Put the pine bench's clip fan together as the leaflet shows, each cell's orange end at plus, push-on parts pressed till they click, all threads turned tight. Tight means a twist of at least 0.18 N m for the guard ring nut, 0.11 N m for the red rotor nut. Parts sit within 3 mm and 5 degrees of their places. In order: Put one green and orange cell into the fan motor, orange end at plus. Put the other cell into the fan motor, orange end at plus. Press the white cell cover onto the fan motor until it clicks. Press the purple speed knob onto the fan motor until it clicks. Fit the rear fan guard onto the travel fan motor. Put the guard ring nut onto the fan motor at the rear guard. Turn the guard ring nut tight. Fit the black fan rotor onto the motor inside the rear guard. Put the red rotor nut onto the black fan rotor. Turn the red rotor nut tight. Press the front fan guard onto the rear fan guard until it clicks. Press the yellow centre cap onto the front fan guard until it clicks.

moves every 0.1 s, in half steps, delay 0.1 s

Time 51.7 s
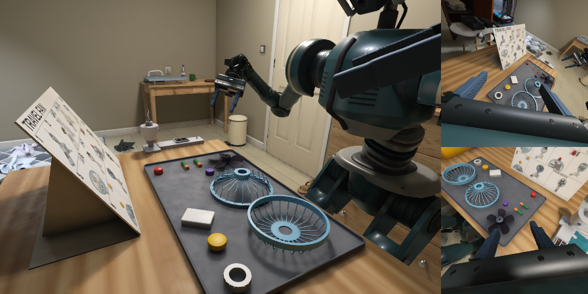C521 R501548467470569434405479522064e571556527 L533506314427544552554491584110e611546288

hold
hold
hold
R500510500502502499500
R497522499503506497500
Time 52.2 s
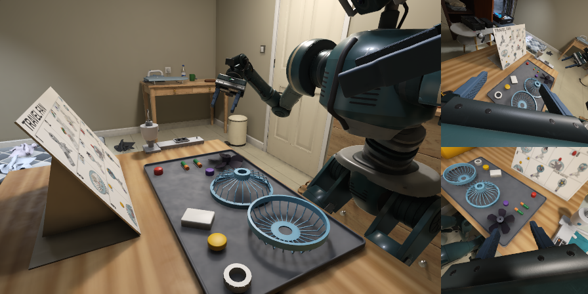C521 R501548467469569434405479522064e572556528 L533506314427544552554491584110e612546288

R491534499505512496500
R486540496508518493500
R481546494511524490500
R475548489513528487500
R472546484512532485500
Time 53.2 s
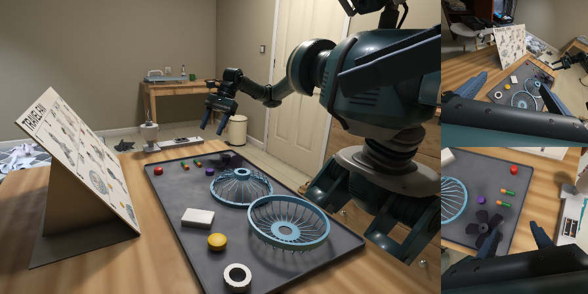C521 R490568459463585464420490559064e559547532 L533506314427544552554491584110e612546288

R486516465506530485500e421470484
R489512466506530485500e430508466
R491510461503530484500
R492506456503530484500
R496504457502528487500
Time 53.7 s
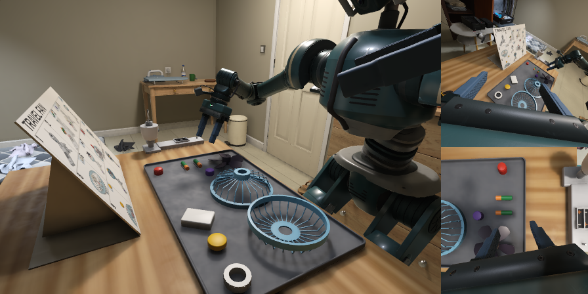C521 R486572449467592479439496579064e539543526 L533506314427544552554491584110e612546288

R498504463502524487500
R500502468501518491500
R501500472501510496500e475508468
R503500482499504498500e485498486
R500500494499502498500e494498496
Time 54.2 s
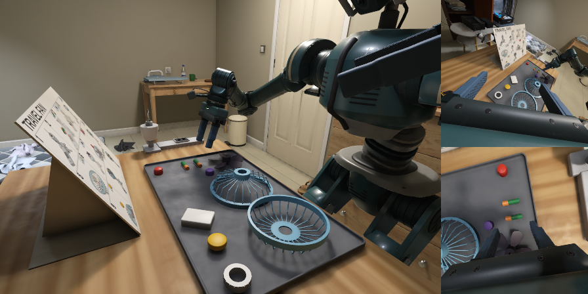C521 R486572440471595485453500588064e528552511 L533506314427544552554491584110e612546288

hold
R500500500
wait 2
R497510499
R493522498
R487540494500502500500
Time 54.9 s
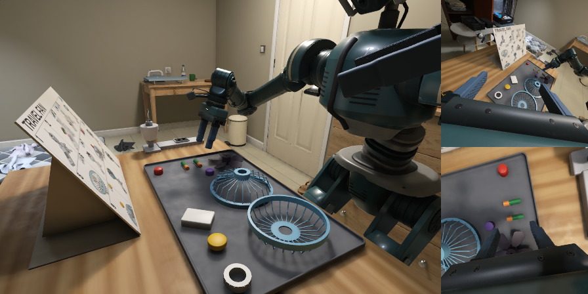C521 R486573439472595485454500589064e528552511 L533506314427544552554491584110e612546288

R483554493
R483554493
R485544494
R489534493
R494524496
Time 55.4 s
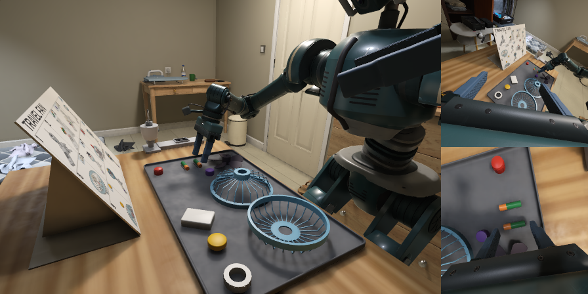C521 R482585438472595486454500589064e530555510 L533506314427544552554491584110e612546288

R497514499
hold
hold
R500498500500502500482
hold
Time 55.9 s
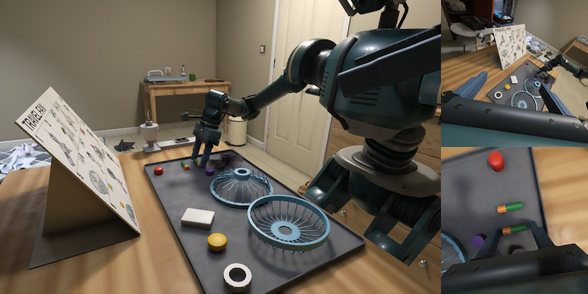C521 R481589437472595486454500589064e531556509 L533506314427544552554491584110e612546288

hold
hold
hold
hold
R500500500500500500495
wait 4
R500488500
R500476500
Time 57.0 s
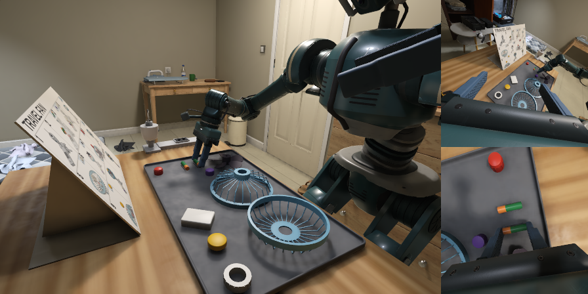C521 R481588437472595486455500589049e530556509 L533506314427544552554491584110e612546288

R496464508502508499500
R492458515501518497500
R491462524503528495500
R487472532502534493500e485484501
R487482536502536493500e487474511
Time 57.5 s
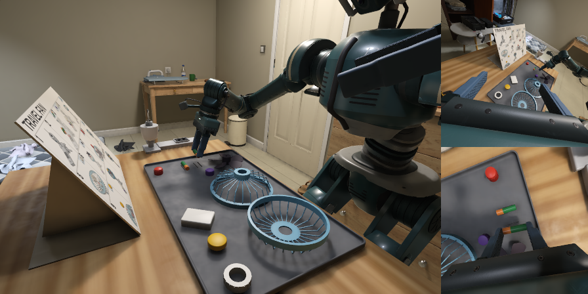C521 R480580440472596490466500594049e527554508 L533506314427544552554491584110e612546288

R485486539502536493500e487466517
R485490539501536491500e489466516
R483492539501536491500e490466516
R483494539499536492500e496468518
R485496539500536494500e497468518
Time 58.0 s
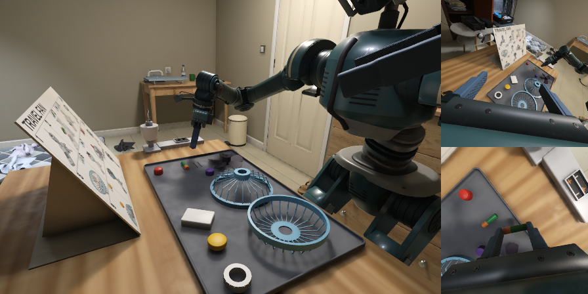C521 R476576450478597500499500600049e524546512 L533506314427544552554491584110e612546288

R485496539500536494500e497470518
R483496539497536492500e500480513
R483498539497536492500e503490508
R485500537497536492500
R485500537498536494500
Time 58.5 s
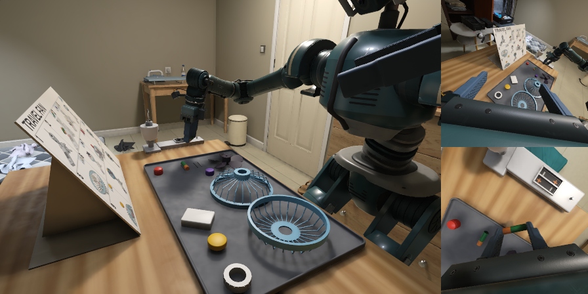C521 R472575461485599505533500594049e524540516 L533506314427544552554491584110e612546288

R485500539498536494500e504486511
R485500539496536495500e502478514
R485500537496536495500e502482512
R485502537496536493500
R485502537494536494500
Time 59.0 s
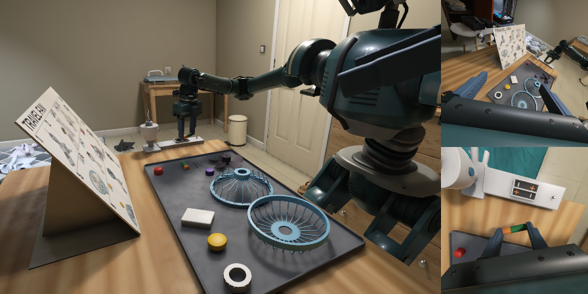C521 R468575471493600506562500578049e525536518 L533506314427544552554491584110e612546288

R483502537494536496500
R484502535494534496500
R485504532495532497500
R487504530495528497500
R488502527497518499500
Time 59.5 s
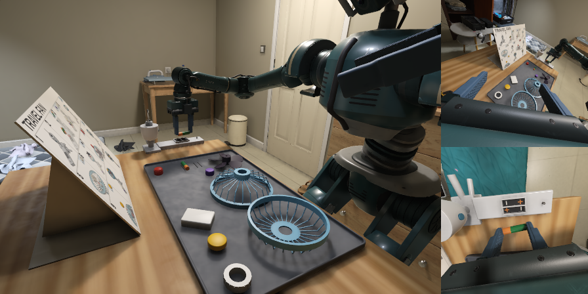C521 R463576480499600502584500554049e526535520 L533506314427544552554491584110e612546288

R489502523499510498500
R494502513500504500500
hold
R500498500
hold
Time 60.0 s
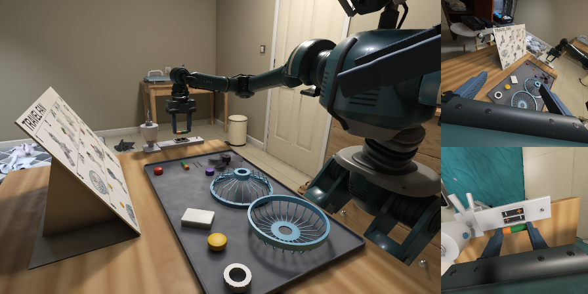C521 R461576485500600500589500546049e526535520 L533506314427544552554491584110e612546288

R500500500
R499508503
R497514505
R498524507
R497530505
